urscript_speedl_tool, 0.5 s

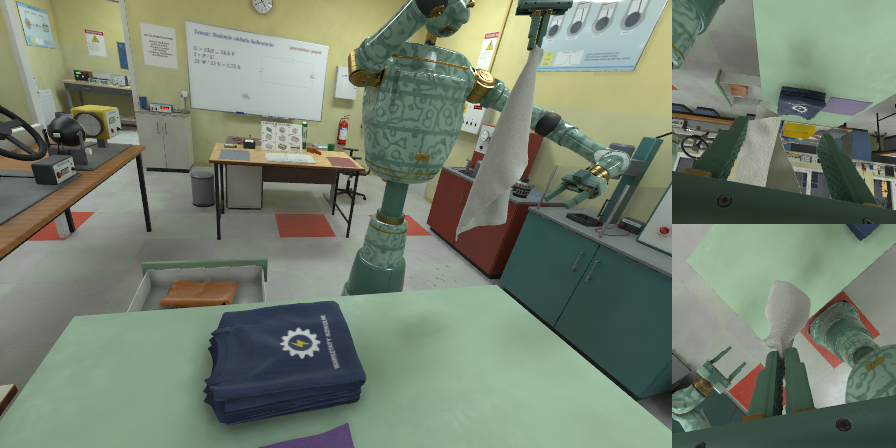R 491 -161 886, 5 99 -17, -96 9 25, 5. L 767 245 923, -74 64 -19, 21 -6 -98, 67. Base. Camera 1459, 5 41 91, 99 -13 0

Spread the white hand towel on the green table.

speedl(in_tool([0.000, 0.000, 0.000, 0.00, 0.00, 0.00]), a=5) # right
rq_move(239) # right
speedl(in_tool([0.000, 0.000, 0.000, 0.00, 0.00, 0.00]), a=5) # left
rq_move(100) # left
set_base([0.000, 0.000, 0.000])
